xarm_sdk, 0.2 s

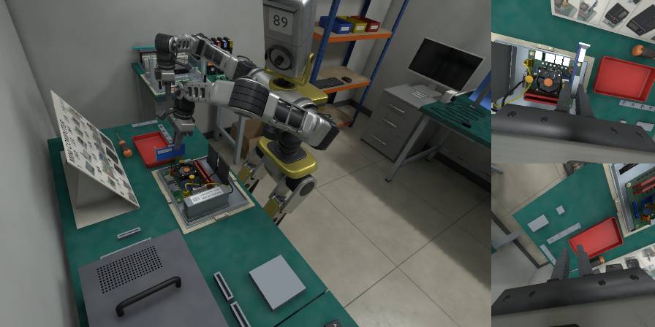R 341 -331 220, 0 0 -100, 25 97 0, 16. L 405 -90 157, 22 0 -98, 1 -100 0, 11. Base. Camera 677 675 777, -47 -60 -64, -84 52 13
right.set_servo_cartesian([340.7, -330.5, 219.7, 179.9, -0.1, 165.3])
right.set_gripper_position(124)
left.set_servo_cartesian([404.9, -89.5, 157.2, 179.8, -12.8, 0.4])
left.set_gripper_position(84)
base.move(0.0, 0.0, 0.0)

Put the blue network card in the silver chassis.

right.set_servo_cartesian([340.7, -330.4, 219.8, 179.9, -0.1, 165.3])
left.set_servo_cartesian([384.3, -106.0, 130.7, 179.6, -12.7, 0.4])
left.set_gripper_position(0)
